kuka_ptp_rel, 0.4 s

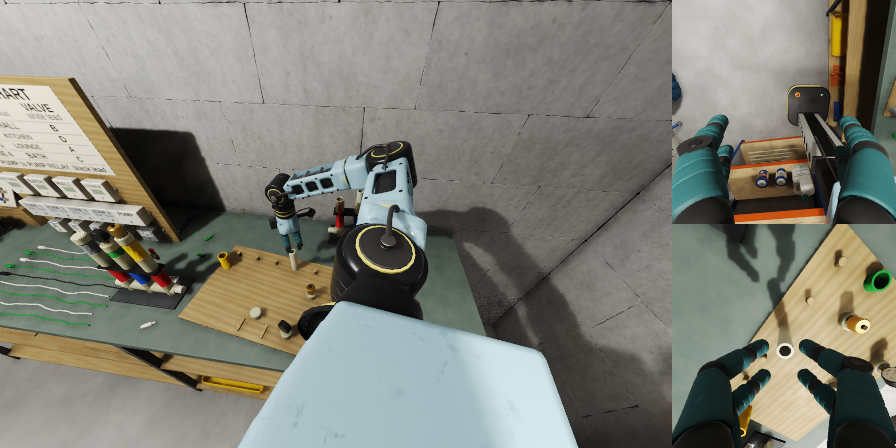R joints 96 95 -118 95 -93 68 53, 356 -535 148, 0 0 -100, -62 79 0, 30, tips 19 -23 131, 19 23 131, -19 23 131, -19 -23 131. L joints 133 78 -96 134 -57 109 -28, 292 259 446, 0 0 -100, 0 -100 0, 112, tips 19 66 131, 19 -66 131, -19 -66 131, -19 66 131. Torso joints 829. Base. Head -74 43. Camera 75 -81 715, 20 -71 -68, -96 -27 0

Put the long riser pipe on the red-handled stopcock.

R: PTP_REL {A1 -0.29, A2 -0.18, A3 -0.03, A4 -0.04, A5 0.04, A6 -0.40, A7 0.58}
R: GRIP(29.6)
L: PTP_REL {A1 -0.05, A2 -0.02, A3 -0.05, A4 -0.09, A5 -0.08, A6 -0.01, A7 -0.09}
